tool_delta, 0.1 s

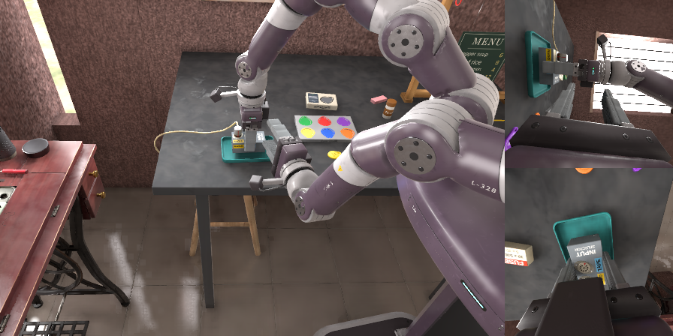R 20 619 766, 0 100 0, 10 0 -100, 49. L 71 520 666, -34 -1 94, 10 -99 2, 51. Camera 660, 3 69 73, 100 -5 0

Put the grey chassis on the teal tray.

R501500504500500500490 L500500500
